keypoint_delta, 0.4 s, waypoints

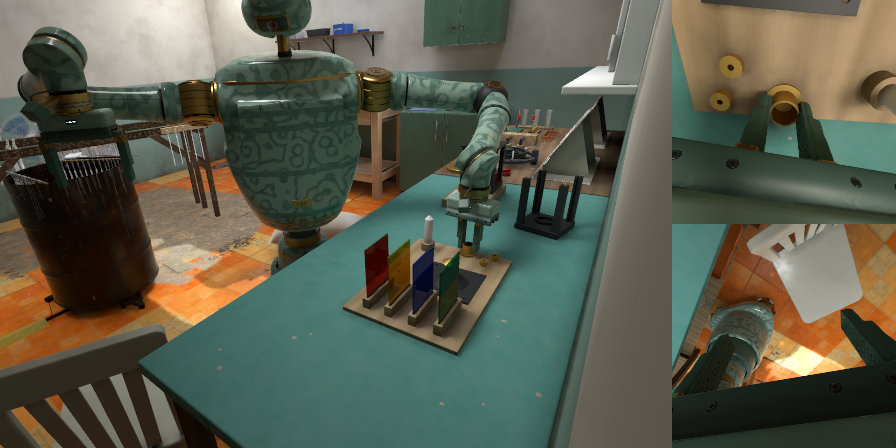R -465 184 687, 0 100 0, -98 0 -17, 110. L 300 441 822, -1 100 0, -70 0 71, 26. Base. Camera 477, -2 41 91, 100 6 0

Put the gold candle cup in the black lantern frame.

R500500500 L506458503517501482480501519 B500500500
